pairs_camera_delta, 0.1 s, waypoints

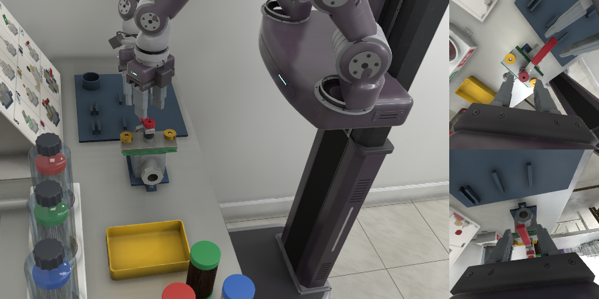R -205 -120 1216, 5 100 8, 95 -7 30, 49. L -166 -95 1096, -13 75 65, 62 -45 64, 43. Base. Camera 1698, 14 -75 -65

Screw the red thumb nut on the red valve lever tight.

R: position x=+0 y=+8 z=+0 rotation rx=+0.2 ry=-0.1 rz=+0.2 | L: position x=-1 y=+3 z=+4 rotation rx=+0.3 ry=-0.1 rz=+0.2 | base forward=+0 left=+0 turn_left=+0.0
